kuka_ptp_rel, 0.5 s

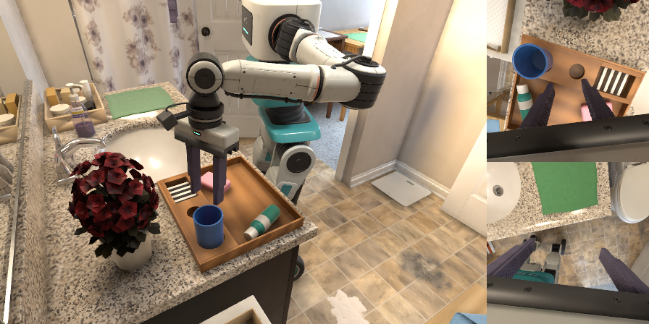R joints 146 39 -116 97 -48 98 -128, 392 -200 320, 0 0 -100, 0 -100 0, 128. L joints 105 100 -97 103 -95 94 -132, 328 573 87, 6 6 -100, 71 -70 0, 54. Torso joints 394. Base. Camera 328 1072 514, -13 -81 -57, -99 16 0

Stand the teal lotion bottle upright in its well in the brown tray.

R: PTP_REL {A1 0.04, A2 0.05, A3 0.01, A4 0.06, A5 0.00, A6 0.00, A7 0.02}
L: PTP_REL {A1 -2.41, A2 -3.98, A3 -2.37, A4 -8.09, A5 6.61, A6 1.41, A7 -4.07}
L: GRIP(25.6)
